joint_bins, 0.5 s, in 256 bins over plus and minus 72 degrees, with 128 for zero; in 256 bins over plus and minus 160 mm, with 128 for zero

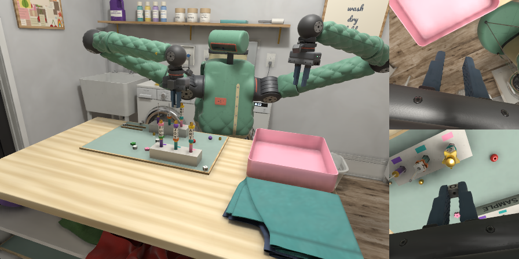R joints -30 119 52 137 121 -84 -90, 483 -261 1026, 0 1 -100, 42 91 1, 14. L joints 133 58 -97 124 -55 102 12, 519 245 1151, 0 0 -100, -83 -56 0, 27. Torso joints 479. Camera 1542 -135 1322, -93 -3 -36, -5 100 3

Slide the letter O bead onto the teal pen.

137 116 129 134 132 117 115 20 128 128 128 128 128 128 128 63 128
